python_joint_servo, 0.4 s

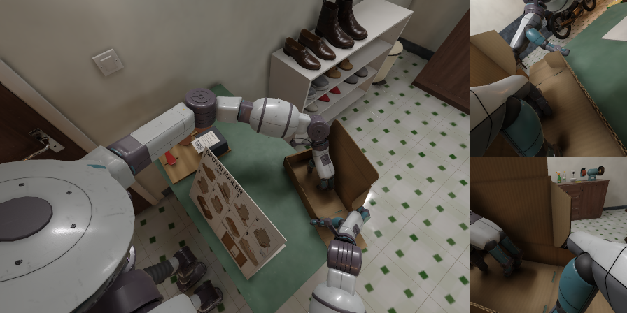R joints 44 47 -23 117 37 -59 69, 714 -215 845, 18 55 -81, 95 -31 0, 119, tips 19 -34 139, 29 151 138, 6 152 139. L joints 106 21 -91 70 113 -61 -64, 784 -71 822, 0 0 -100, 22 97 1, 63, tips 20 -12 153, 29 -92 154, 6 -98 154. Torso joints 422. Base. Camera 308 -216 1735, 26 44 -86, 79 -61 -7
right.servo_j([0.775, 0.826, -0.402, 2.049, 0.647, -1.025, 1.206])
right.gripper.move(0.119)
right.move_thumb(0.019, -0.034, 0.139)
right.move_index(0.029, 0.151, 0.138)
right.move_middle(0.006, 0.152, 0.139)
left.servo_j([1.845, 0.358, -1.586, 1.215, 1.980, -1.066, -1.118])
left.gripper.move(0.063)
left.move_thumb(0.020, -0.012, 0.153)
left.move_index(0.029, -0.092, 0.154)
left.move_middle(0.006, -0.098, 0.154)
torso.move(0.422)
base.move(0.000, 0.000, 0.000)

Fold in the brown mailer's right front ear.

right.servo_j([0.609, 1.028, -0.267, 2.023, 0.850, -0.819, 1.113])
right.move_thumb(0.022, -0.033, 0.140)
right.move_index(0.030, 0.150, 0.138)
right.move_middle(0.006, 0.151, 0.139)
left.servo_j([1.829, 0.321, -1.588, 1.137, 2.011, -1.117, -1.138])
left.gripper.move(0.065)
left.move_thumb(0.021, -0.015, 0.153)
left.move_index(0.029, -0.100, 0.155)
left.move_middle(0.006, -0.101, 0.155)
